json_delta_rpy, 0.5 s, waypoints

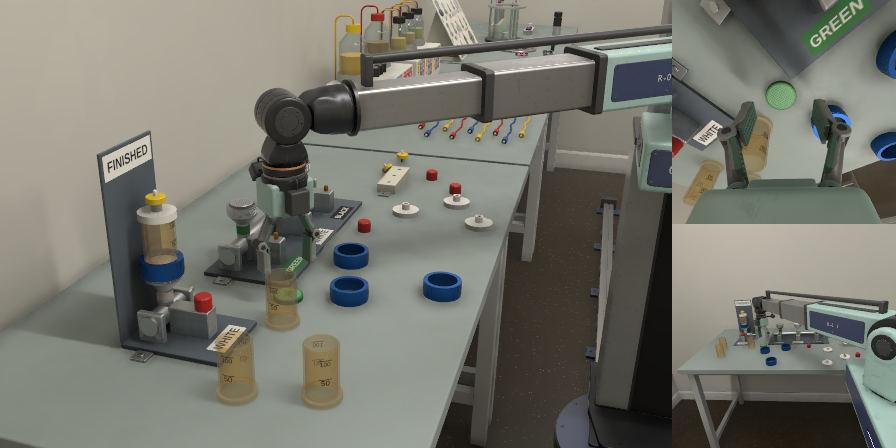R 551 -644 61, -1 0 -100, -78 62 0, 66. Base. Camera 1538 -229 560, -88 -30 -38, -32 95 0

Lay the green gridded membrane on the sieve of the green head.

{"arm": {"position": {"x": 10.1, "y": 3.8, "z": -15.1}, "rotation": {"roll": 0.1, "pitch": -0.4, "yaw": -1.5}}}
